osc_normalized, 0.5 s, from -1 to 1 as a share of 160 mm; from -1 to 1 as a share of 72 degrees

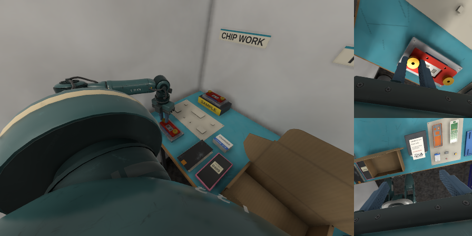R 371 -256 407, 0 0 -100, 0 -100 0, 110. L 312 476 48, -2 1 -100, 30 -95 -1, 25. Base. Head 52 44. Camera 80 65 501, 45 57 -69, 79 -62 0

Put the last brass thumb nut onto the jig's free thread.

[0.000, 0.000, 0.000, 0.000, 0.000, 0.000, -1.00, 0.003, -0.003, -0.001, -0.001, 0.003, -0.166, 0.62, 0.000, 0.000, 0.000, 0.000, 0.000]
